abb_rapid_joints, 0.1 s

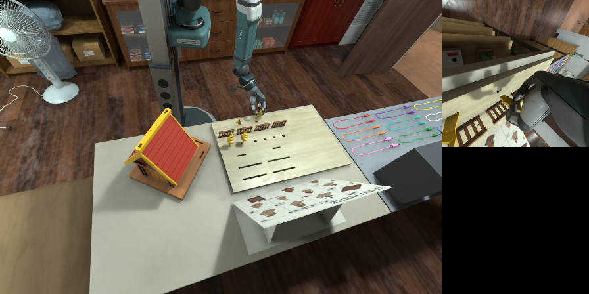R joints 44 53 124 -52 -97, 420 -396 865, 9 -91 -40, 86 27 -43, 3, tips 18 33 107, 18 57 108, 6 44 65. Torso joints 706. Base. Camera 174 -1063 1588, 6 54 -84, 100 0 8
MoveAbsJ [43.9,53.3,123.7,-51.7,-97.2], vmax, fine, tool0;
g_MoveTo 2.6;
Set_thumb [17.7,33.3,106.7];
Set_index [18.3,57.4,108.5];
Set_middle [6.4,44.4,64.6];
Set_torso [706.3];
Set_base [0.0,0.0,0.0];

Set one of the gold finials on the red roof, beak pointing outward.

MoveAbsJ [43.9,55.3,121.4,-51.3,-97.1], vmax, fine, tool0;
g_MoveTo 0.0;
Set_thumb [17.3,36.2,104.7];
Set_index [19.4,53.8,106.7];
